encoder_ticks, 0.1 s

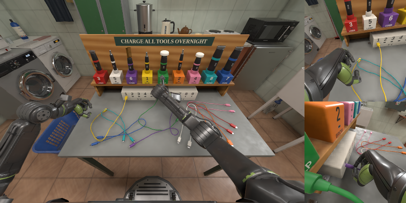R joints 51 2 -47 64 -11 -109 132, 618 -152 34, 45 -7 -89, -9 -100 4, 0, tips 17 39 107, 18 54 110, 6 45 62, -10 43 55, -22 42 50. L joints 1 52 12 120 56 -72 44, 455 337 115, 16 -43 -89, -96 -29 -3, 17, tips 18 -25 106, 17 -69 108, 6 -44 74, -10 -40 66, -21 -39 60. Torso joints 386. Base. Head 0 46. Camera 104 2 556, 69 0 -72, 0 -100 0
2634,2073,1509,2781,1926,805,3548,0,17,39,107,18,54,110,6,45,62,-10,43,55,-22,42,50,2058,2635,2186,3418,2683,1233,2551,17,18,-25,106,17,-69,108,6,-44,74,-10,-40,66,-21,-39,60,386,0,0,2048,2048,2570

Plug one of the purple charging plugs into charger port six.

2631,2073,1508,2787,1926,800,3549,0,21,58,93,23,34,92,6,44,65,-10,42,57,-21,41,51,2059,2635,2179,3420,2697,1236,2536,17,17,-24,106,17,-69,108,6,-44,74,-10,-40,66,-22,-40,59,386,0,0,2048,2047,2569
